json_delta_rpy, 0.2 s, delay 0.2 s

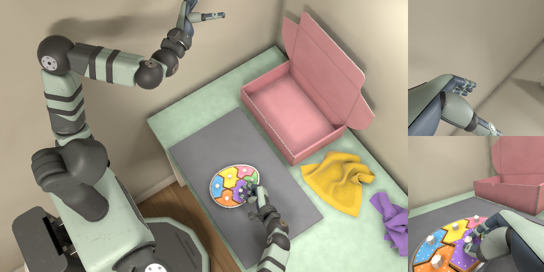R 456 -54 43, -47 71 -53, 82 57 4, 3, tips 12 27 104, 13 50 106, 5 36 59, -8 35 53. L 565 245 646, 97 -19 15, -18 -98 -6, 81, tips 13 10 103, 18 -89 104, 3 -89 105, -11 -90 102. Camera 205 -410 1473, 16 39 -91, 85 -52 -8

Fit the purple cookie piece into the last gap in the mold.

{"right": {"position": {"x": 0.0, "y": 0.9, "z": -1.2}, "rotation": {"roll": 0.0, "pitch": -0.4, "yaw": 0.0}, "grip": 0.00}}
